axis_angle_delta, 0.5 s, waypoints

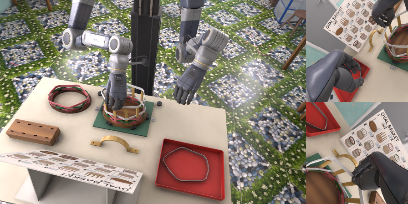R 485 -4 149, 11 -16 -98, 96 28 7, 0, tips 15 40 124, 20 52 125, 4 52 125, -13 47 121, -28 49 109. L 435 237 218, 0 0 -100, -86 51 0, 18, tips 15 -31 124, 21 -63 125, 4 -63 125, -13 -64 122, -28 -65 110. Base. Camera 977 170 813, -63 -5 -77, -16 98 7

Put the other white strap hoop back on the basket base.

right position: 0.0 -0.1 -0.7; rotation: 0.96 0.14 0.26 0.1; thumb: 0.1 1.5 -0.6; index: 0.0 -1.1 -0.5; middle: 0.1 -0.5 -0.2; ring: 0.0 0.0 0.0; little: 0.0 0.0 0.0
left position: 0.0 0.0 0.0; gripper: 1.7; thumb: 0.0 0.0 0.0; ring: 0.0 0.0 0.0; little: 0.0 0.0 0.0
base: 0.0 0.0 0.0
